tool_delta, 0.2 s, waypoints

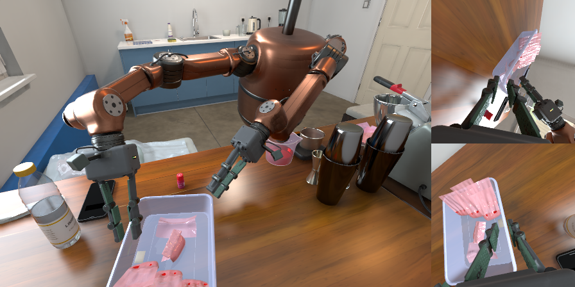R -206 399 304, 15 87 -46, -99 14 -6, 26. L -9 401 431, -63 50 -59, -36 -86 -35, 23. Camera 468, -2 52 85, 100 3 0

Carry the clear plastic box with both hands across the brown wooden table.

R500500458499500500500 L499514463499499500500
